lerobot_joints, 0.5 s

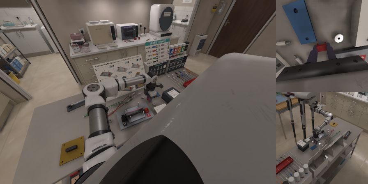R joints 13 92 98 90 88 82 7, 539 -470 19, 0 0 -100, -94 33 0, 29. Torso joints 650. Base. Camera 230 -56 596, 53 -49 -69, -68 -73 0
{"j1.pos": 13.0, "j2.pos": 92.3, "j3.pos": 97.8, "j4.pos": 90.1, "j5.pos": 87.8, "j6.pos": 82.5, "j7.pos": 6.6, "grip.pos": 26, "t1.pos": 650.2, "forward.pos": 0.0, "left.pos": 0.0, "turn_left.pos": 0.0}

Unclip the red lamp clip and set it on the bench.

{"j1.pos": 12.9, "j2.pos": 92.2, "j3.pos": 97.8, "j4.pos": 90.3, "j5.pos": 87.9, "j6.pos": 82.4, "j7.pos": 6.9, "grip.pos": 39, "t1.pos": 650.2, "forward.pos": 0.1, "left.pos": 0.0, "turn_left.pos": 0.0}
